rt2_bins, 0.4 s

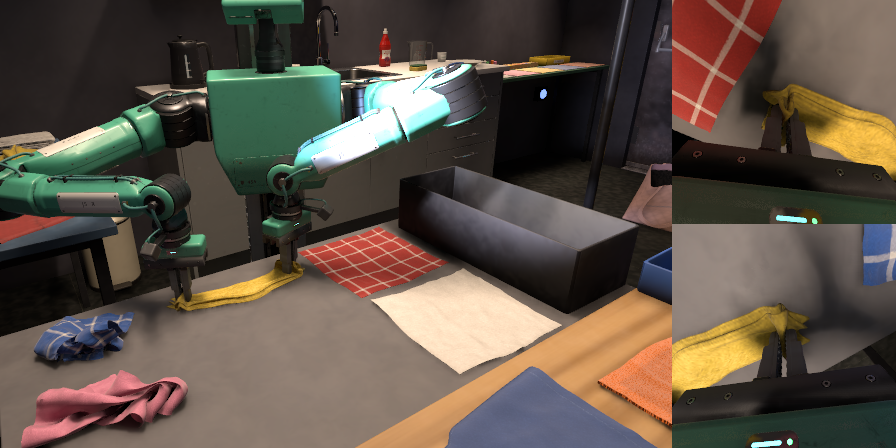R 462 -247 17, -1 1 -100, -16 -99 -1, 6. L 398 -26 16, 1 -2 -100, 68 -73 2, 7. Base. Camera 1364 -139 534, -90 20 -40, 23 97 -2

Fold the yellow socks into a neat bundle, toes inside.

0 130 137 147 125 130 146 242 128 129 131 108 109 121 241 128 128 128
